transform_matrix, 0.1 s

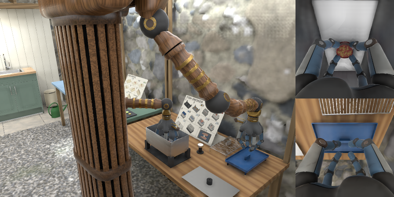R 655 -477 120, 0 0 -100, 63 -77 0, 39, tips 0 -30 179, 29 0 178, 0 29 178, -29 0 179. L 367 -39 87, 0 0 -100, -77 -63 0, 49, tips 0 34 178, 34 0 178, 0 -35 178, -35 0 178. Base. Camera -583 -957 862, 62 72 -32, 75 -66 -4
right matrix: 0.775 0.633 -0.002 0.655 0.633 -0.775 0.004 -0.477 0.001 -0.004 -1.000 0.120; gripper: 0.039; thumb: 0.000 -0.030 0.179; index: 0.029 0.000 0.178; middle: 0.000 0.029 0.178; ring: -0.029 0.000 0.179
left matrix: 0.634 -0.773 -0.005 0.367 -0.773 -0.634 -0.002 -0.039 -0.002 0.005 -1.000 0.087; gripper: 0.049; thumb: 0.000 0.034 0.178; index: 0.034 0.000 0.178; middle: 0.000 -0.035 0.178; ring: -0.035 0.000 0.178
base: 0.000 0.000 0.000

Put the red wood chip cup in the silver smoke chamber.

right matrix: 0.775 0.633 0.002 0.655 0.633 -0.775 -0.002 -0.476 0.000 0.003 -1.000 0.094; gripper: 0.040; index: 0.030 0.000 0.179; middle: 0.000 0.029 0.179; ring: -0.030 0.000 0.179
left matrix: 0.634 -0.773 -0.006 0.367 -0.773 -0.634 -0.002 -0.039 -0.002 0.006 -1.000 0.086; gripper: 0.051; index: 0.035 0.000 0.178; middle: 0.000 -0.036 0.177
